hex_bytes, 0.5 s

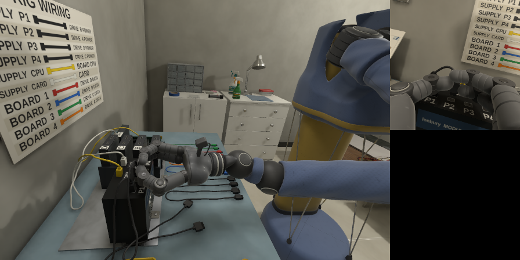R -117 247 329, -97 -8 -24, -23 -16 96, 0, tips 0 -14 158, 15 0 155, -15 16 162. Base. Camera 1231, 3 41 91, 100 -7 0

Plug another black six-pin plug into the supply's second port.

7AB7DE7F276F82778EFFF800800800800800800800800800800800800
